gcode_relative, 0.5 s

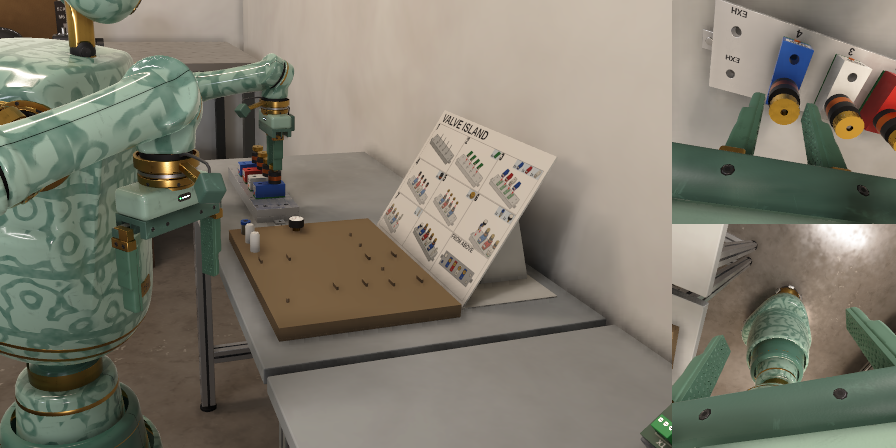R 311 -340 182, 0 0 -100, -50 -86 0, 110. L 302 535 91, 0 0 -100, -43 90 0, 36. Base. Camera 531 -1057 520, -5 94 -34, 100 6 3

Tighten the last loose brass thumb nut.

T2 G91 G1 X0.4 Y-0.1 Z-0.6 A-0.1 B0.0 C63.7 S36.1
